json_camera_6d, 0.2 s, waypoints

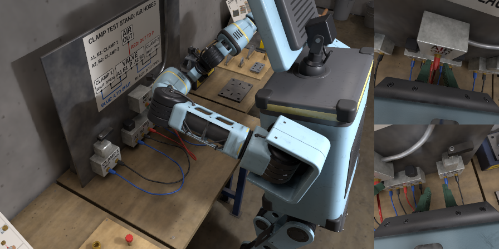R -6 -185 1488, -52 40 75, 51 -56 65, 30. L -143 -83 1397, -51 39 77, 52 -58 63, 30. Base. Camera 1082, 1 -75 -67
{"right": {"position": [-0.006, -0.185, 1.488], "rotation": [-0.682, -0.727, -0.086, 0.514, -0.559, 0.650], "gripper": 0.030}, "left": {"position": [-0.143, -0.083, 1.397], "rotation": [-0.689, -0.719, -0.095, 0.516, -0.578, 0.632], "gripper": 0.030}, "base": [0.000, 0.000, 0.000]}

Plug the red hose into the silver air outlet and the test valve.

{"right": {"position": [-0.004, -0.184, 1.487], "rotation": [-0.681, -0.727, -0.086, 0.514, -0.559, 0.650], "gripper": 0.030}, "left": {"position": [-0.141, -0.085, 1.394], "rotation": [-0.688, -0.719, -0.095, 0.516, -0.578, 0.632], "gripper": 0.030}, "base": [0.000, 0.000, 0.000]}
